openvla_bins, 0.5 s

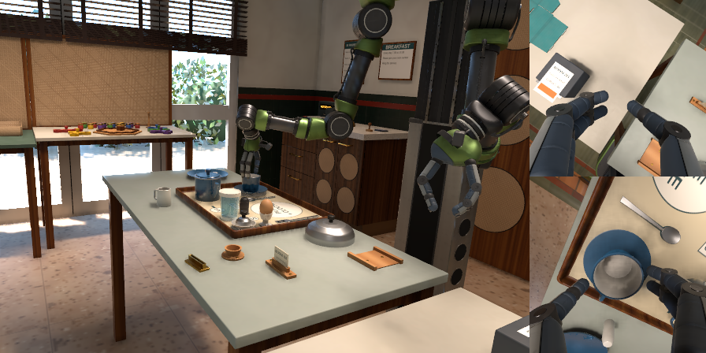R -55 -18 1654, -6 97 23, -39 19 -90, 80, tips 0 -49 146, 12 48 146, -12 48 147. L 349 56 794, -25 95 -16, -86 -15 48, 26, tips 0 22 145, 12 -21 146, -12 -21 147. Base. Camera 448, 5 -97 -23

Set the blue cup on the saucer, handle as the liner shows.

129 118 125 126 160 184 173 128 126 128 128 130 128 128 131 128 128 128 128 128 128 128 53 128 128 128 128 128 128 128 128 128 128 128 128
